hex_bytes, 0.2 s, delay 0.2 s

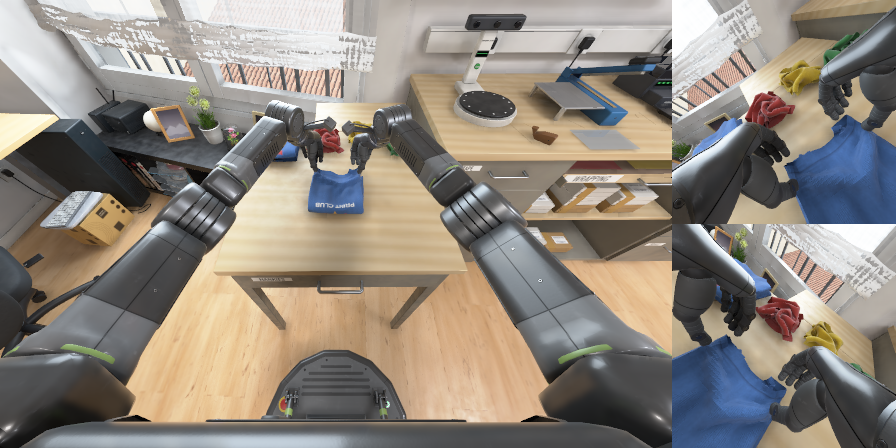R 70 491 599, -13 99 -9, -23 6 97, 33, tips 15 23 124, 21 71 125, 4 71 125, -12 72 122, -28 73 109. L -61 482 599, 13 99 -8, -17 -6 -98, 33, tips 15 -23 124, 21 -71 125, 4 -71 125, -12 -72 122, -28 -74 109. Base. Head 0 49. Camera 1324, 0 81 59, 100 0 0

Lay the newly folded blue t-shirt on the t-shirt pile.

87D7E37FC7E97976B59087FF7F280080081580080081580080081580080081B8007AE8A074480C7B99508CE7FF80E8008007F18008007E48008007F48008007F4800800800800800800
